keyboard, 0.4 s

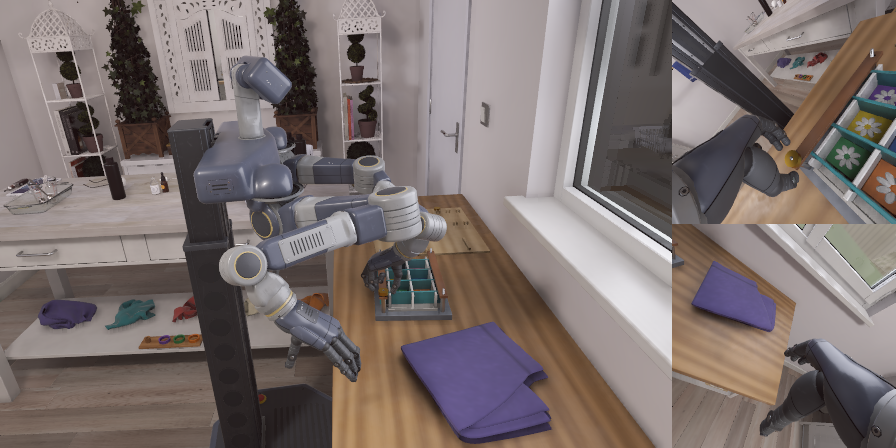R -56 553 649, 0 100 0, 99 0 -14, 96, tips 15 -12 123, 21 106 124, 4 106 125, -13 107 122, -28 104 102. L 93 651 1062, -4 100 2, 90 4 -43, 41, tips 15 -19 125, 24 -74 125, 6 -75 126, -10 -40 66, -22 -40 59. Base. Camera 755, -2 40 92, 100 5 0

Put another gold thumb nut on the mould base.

L> r20 x1 little 1 0 1
